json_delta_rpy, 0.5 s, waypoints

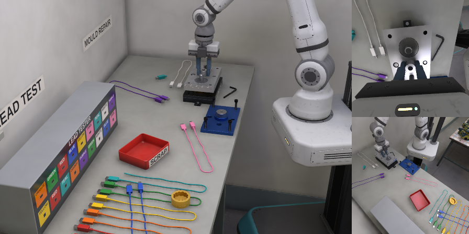R 405 -234 87, -1 1 -100, -94 35 1, 26. Camera 700 1520 881, -9 -87 -49, -99 11 -1

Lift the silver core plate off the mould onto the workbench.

{"arm": {"position": {"x": -5.2, "y": -4.4, "z": 54.7}, "rotation": {"roll": -0.1, "pitch": -0.2, "yaw": 0.0}, "grip": 0.14}}
